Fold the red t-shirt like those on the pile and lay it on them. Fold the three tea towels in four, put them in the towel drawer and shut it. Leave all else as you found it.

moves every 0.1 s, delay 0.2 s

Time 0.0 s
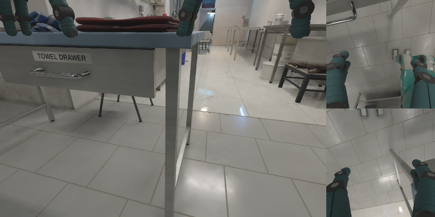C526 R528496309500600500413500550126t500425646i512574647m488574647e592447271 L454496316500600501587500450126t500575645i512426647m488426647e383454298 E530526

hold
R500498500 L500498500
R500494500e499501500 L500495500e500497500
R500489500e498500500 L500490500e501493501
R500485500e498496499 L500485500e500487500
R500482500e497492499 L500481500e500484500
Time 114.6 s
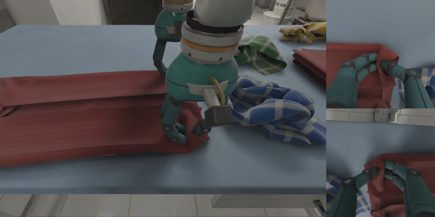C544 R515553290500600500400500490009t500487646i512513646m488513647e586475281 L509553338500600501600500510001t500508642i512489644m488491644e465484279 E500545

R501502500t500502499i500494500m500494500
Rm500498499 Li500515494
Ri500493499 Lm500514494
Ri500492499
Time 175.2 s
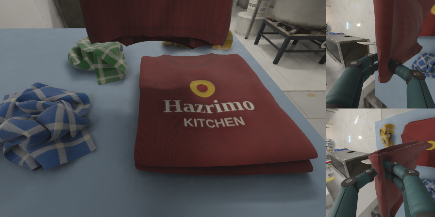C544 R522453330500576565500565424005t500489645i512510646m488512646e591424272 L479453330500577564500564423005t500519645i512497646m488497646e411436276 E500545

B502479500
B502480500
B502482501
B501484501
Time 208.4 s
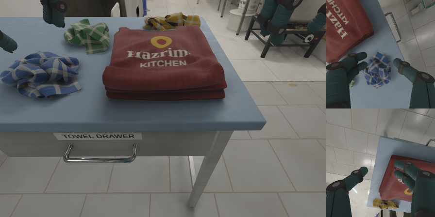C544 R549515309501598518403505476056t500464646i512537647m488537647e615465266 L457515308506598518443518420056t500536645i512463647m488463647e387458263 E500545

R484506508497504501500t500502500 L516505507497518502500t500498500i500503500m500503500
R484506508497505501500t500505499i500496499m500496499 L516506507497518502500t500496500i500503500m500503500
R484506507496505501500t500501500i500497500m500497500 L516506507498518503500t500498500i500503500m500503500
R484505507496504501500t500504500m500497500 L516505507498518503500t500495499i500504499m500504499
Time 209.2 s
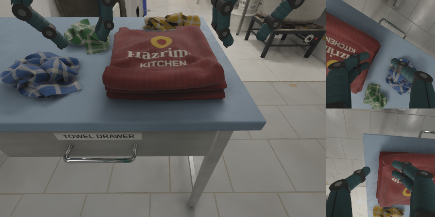C544 R535520315501600508401502488046t500469646i512532646m488531647e602469275 L470520314505600507409507458045t500531645i512469646m488469646e401462274 E500545

R485505508497505500500t500501500i500497500 L516505507498518502500t500499500i500502500m500502500
R484505508497504501500t500504500m500498500 L516505507497518502500t500496499i500503500m500503500
R485506507497504501500t500499500 L515506507497516503500t500501500i500501500m500501500
R490510503t500499500 L510509504499510502500
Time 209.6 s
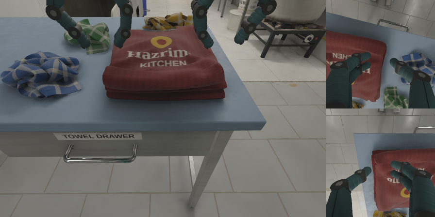C544 R529522318501600503400501495040t500472645i512529646m488529647e593470279 L477522317502600502401502485039t500528645i512472646m488472646e410463278 E500545

R496513499 L505513500i500499500m500499500
R498514498500500500500e500504499 L502515497
R497514498 L502515497
R497514498 L502514498
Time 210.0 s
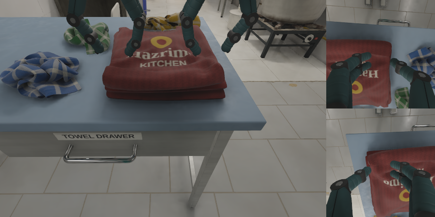C544 R525527319500600500400500498040t500471645i512528646m488528647e589473280 L480527318500600500400500497039t500529645i512472646m488472646e416465281 E500545

R498515498 L502515498
R498515498 L502515499e502504500
R498515498 L503514499
R498514498 L503513498
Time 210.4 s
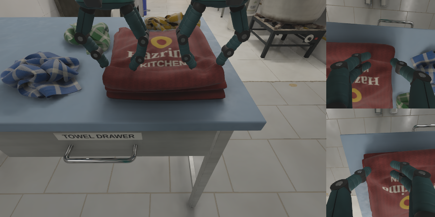C544 R524534318500600500400500498040t500471645i512528646m488528647e588475280 L481534318500600500400500497040t500529645i512472646m488472646e417469280 E500545

R498514498 L502514498
R499509499 L501509499
hold
hold
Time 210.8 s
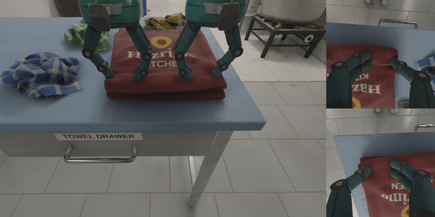C544 R523540318500600500400500498040t500471645i512528646m488528647e587479279 L482540317500600500400500497040t500529645i512472646m488472646e418471281 E500545

R500498500 L499499500
R502489500 L497490500
R505479501 L495479500
R506474501 L495474500
R506475499 L495475500
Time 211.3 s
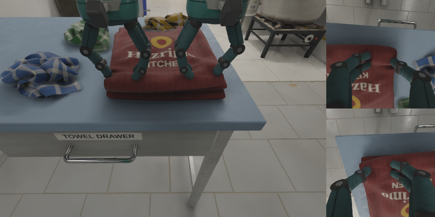C544 R524537318500600500400500498040t500471645i512528646m488528647e587478279 L482537317500600501400500497040t500529645i512472646m488472646e417471280 E500545

R506475500 L494474501
R505475500 L495474500
R505475500 L494475500
R505476500 L495477500
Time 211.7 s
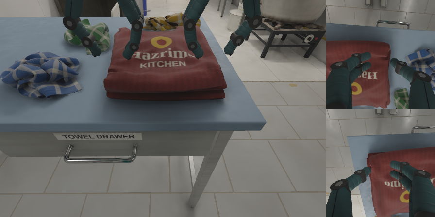C544 R526525318500600500400500498040t500471645i512528646m488528647e590473279 L479525317500600501400500497040t500529645i512472646m488472646e415465280 E500545

R504486501 L497486500
L499495500
R500500500
hold
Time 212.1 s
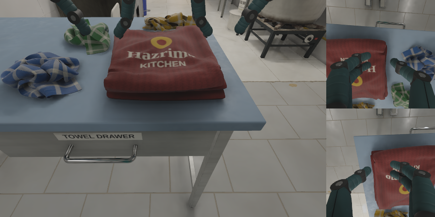C544 R528517318500600500400500497040t500471645i512528646m488528647e592468280 L477517317500600501400500497040t500529645i512472646m488472646e413461280 E500545

hold
hold
L490508504500502500500t500498500i500501500m500501500
L480515508500504500500t500494499i500504499m500504499
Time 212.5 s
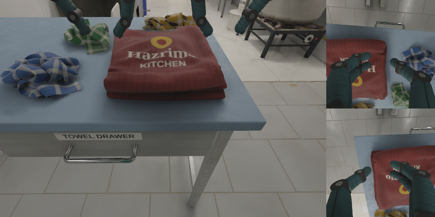C544 R528517318500600500400500498040t500471645i512528646m488528647e592468280 L477517317500600501400500497040t500529645i512472646m488472646e413460280 E500545

L475517509500505500500t500498500i500502500m500502500
L475516510500505500500t500494498i500505499m500505499
L477516509500504500500t500499500i500500501m500500501e488503494
L477516509500504500500t500502501i500499501m500499501
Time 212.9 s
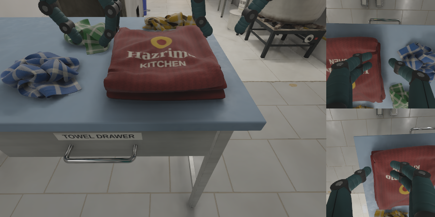C544 R528517318500600500400500498040t500471645i512528646m488528647e592468280 L469523320500600500400500503034t500526645i512474646m488474646e409463278 E500545

L476516509500504500500t500499500i500501500m500501500
L476516509500504500500t500501501i500501500m500501500
L476516509500505500500t500497499i500503499m500503499
L478516508500505500500t500501500i500499500m500499500
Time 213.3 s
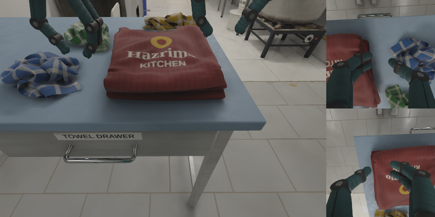C544 R528517318500600500400500498040t500471645i512528646m488528647e592468280 L457531325500600500401500510032t500524645i512476646m488475646e403466274 E500545

L486516505t500501500i500500501m500500501
L494516502t500501501i500500501m500500501
L498516501
L498515500
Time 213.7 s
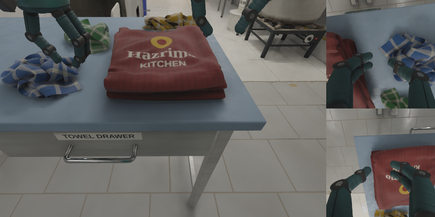C544 R528517318500600500400500498040t500471645i512528646m488528647e592468280 L451537327500600500401500515032t500525645i512475647m488475647e401468273 E500545

L498515500
L498515500
L498515500
L499514500
